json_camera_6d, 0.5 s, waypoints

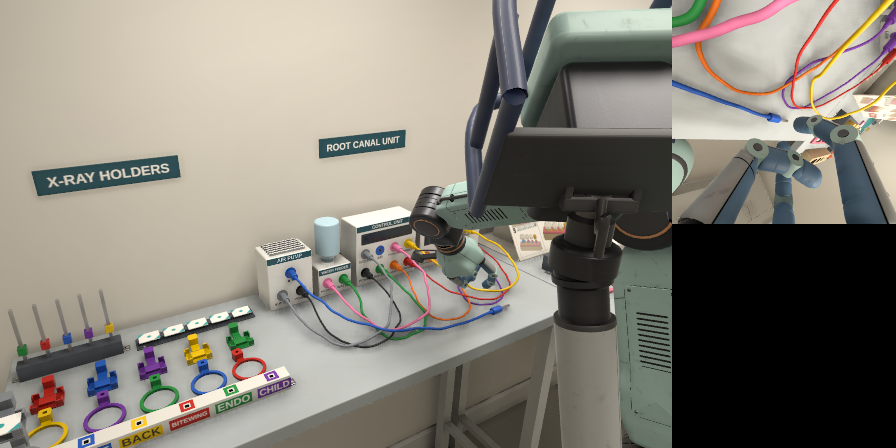R 306 131 972, 50 61 61, 64 -74 21, 31, tips 0 28 102, 19 10 146, -19 10 146. Base. Camera 553, -2 -93 -36
{"arm": {"position": [0.306, 0.131, 0.972], "rotation": [-0.581, -0.289, 0.761, 0.639, -0.740, 0.208], "gripper": 0.031, "thumb": [0.000, 0.028, 0.102], "index": [0.019, 0.010, 0.146], "middle": [-0.019, 0.010, 0.146]}, "base": [0.000, 0.000, 0.000]}

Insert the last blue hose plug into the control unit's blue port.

{"arm": {"position": [0.346, 0.152, 0.981], "rotation": [-0.468, -0.312, 0.827, 0.692, -0.711, 0.123], "gripper": 0.031, "thumb": [0.000, 0.028, 0.101], "index": [0.019, 0.010, 0.146], "middle": [-0.019, 0.009, 0.146]}, "base": [0.000, 0.000, 0.000]}
